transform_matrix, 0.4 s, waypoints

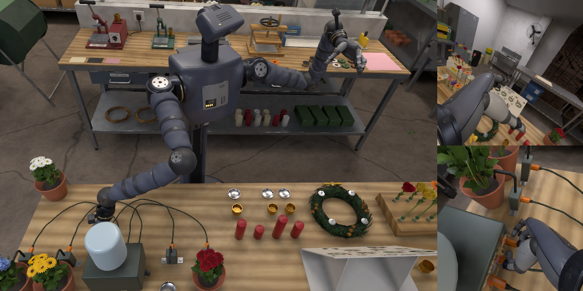R 405 -600 45, 64 13 -76, -36 -82 -44, 20, tips 14 25 107, 16 75 110, 7 43 67, -10 41 58, -22 41 53. L 387 380 605, 48 -78 -40, -88 -44 -20, 96, tips 15 12 123, 21 -106 124, 4 -106 125, -13 -107 122, -28 -104 102. Base. Camera 992 -516 1114, -60 38 -71, 48 88 7
right matrix: 0.681 -0.365 0.635 0.405 -0.559 -0.819 0.128 -0.600 0.474 -0.442 -0.762 0.045; gripper: 0.020; thumb: 0.014 0.025 0.107; index: 0.016 0.075 0.110; middle: 0.007 0.043 0.067; ring: -0.010 0.041 0.058; little: -0.022 0.041 0.053
left matrix: 0.021 -0.879 0.477 0.387 -0.444 -0.436 -0.783 0.380 0.896 -0.195 -0.399 0.605; gripper: 0.096; thumb: 0.015 0.012 0.123; index: 0.021 -0.106 0.124; middle: 0.004 -0.106 0.125; ring: -0.013 -0.107 0.122; little: -0.028 -0.104 0.102
base: 0.000 0.000 0.000

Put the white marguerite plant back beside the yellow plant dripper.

right matrix: 0.680 -0.367 0.634 0.384 -0.561 -0.818 0.128 -0.601 0.472 -0.443 -0.762 0.064; gripper: 0.069; thumb: 0.016 -0.012 0.123; index: 0.015 0.103 0.124; middle: 0.006 0.043 0.073; ring: -0.010 0.040 0.063; little: -0.022 0.040 0.058
left matrix: 0.021 -0.879 0.477 0.387 -0.443 -0.436 -0.783 0.381 0.896 -0.195 -0.399 0.606
